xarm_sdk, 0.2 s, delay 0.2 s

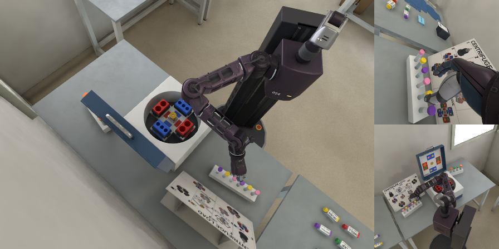R 485 -145 918, -1 1 -100, 89 46 0, 54, tips 13 6 105, 20 73 105, 5 73 105, -8 34 55, -18 33 49. Base. Camera 747 -423 1932, -39 2 -92, -18 98 10
arm.set_servo_cartesian([484.9, -145.1, 918.3, -179.9, -0.5, 117.6])
arm.set_gripper_position(573)
arm.move_thumb(12.6, 5.9, 104.5)
arm.move_index(19.6, 72.6, 105.5)
arm.move_middle(5.1, 73.0, 105.0)
arm.move_ring(-8.5, 34.1, 55.4)
arm.move_little(-17.8, 33.3, 49.5)
base.move(0.0, 0.0, 0.0)

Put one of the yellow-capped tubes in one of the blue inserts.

arm.set_servo_cartesian([527.5, -73.2, 892.6, -180.0, 0.1, 107.4])
arm.set_gripper_position(571)
arm.move_thumb(12.6, 6.1, 104.5)
arm.move_ring(-8.5, 34.3, 55.3)
arm.move_little(-18.0, 33.3, 49.3)
base.move(-0.1, 0.0, 0.0)
